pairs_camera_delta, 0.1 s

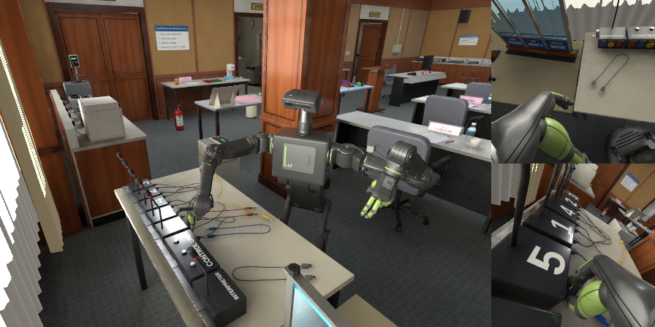R -250 294 1307, -12 90 43, -39 -44 81, 7, tips 14 32 124, 25 55 127, 6 54 127, -10 43 56, -22 42 51. L 455 144 1063, -18 62 76, 39 -67 63, 96, tips 15 12 123, 23 -106 124, 6 -106 125, -10 -40 66, -21 -39 60. Base. Camera 1642, 0 -91 -40

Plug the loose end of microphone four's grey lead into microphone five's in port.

R: position x=+2 y=+0 z=+2 rotation rx=-0.8 ry=-0.4 rz=+0.5 grip=-7 thumb thumb_x=+5 thumb_y=+35 thumb_z=-16 index index_x=-7 index_y=-22 index_z=-10 middle middle_x=-1 middle_y=-20 middle_z=-11 ring ring_x=+0 ring_y=+0 ring_z=+0 little little_x=+1 little_y=-1 little_z=+1 | L: position x=-2 y=+2 z=-2 rotation rx=+0.1 ry=+0.0 rz=-0.1 thumb thumb_x=+0 thumb_y=+0 thumb_z=+0 index index_x=-1 index_y=+0 index_z=+0 middle middle_x=+0 middle_y=+0 middle_z=+0 ring ring_x=+0 ring_y=+0 ring_z=+0 little little_x=+0 little_y=+0 little_z=+0 | base forward=+1 left=+0 turn_left=+0.0
